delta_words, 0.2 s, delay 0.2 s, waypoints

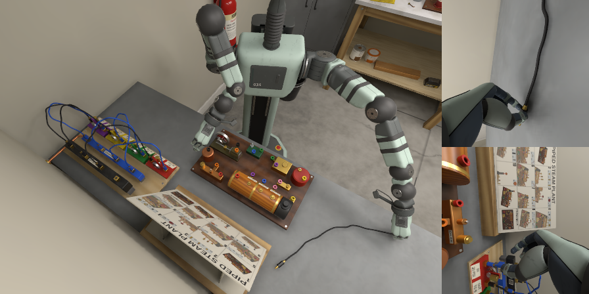R -132 793 489, -55 83 6, -26 -10 -96, 14, tips 12 21 105, 13 58 105, 6 36 62, -8 34 56. L 633 974 176, 44 88 -19, 40 0 92, 1, tips 14 -29 104, 13 -48 106, 6 -37 53, -8 -36 47. Base. Camera 994, -4 86 52, 100 5 0

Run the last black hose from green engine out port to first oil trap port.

R right 0t501500499i500500500m500501500r500499500 L left 1 down 6 tipaway 0 close 1t500486495i502514495m500500500r500500500 B500500500
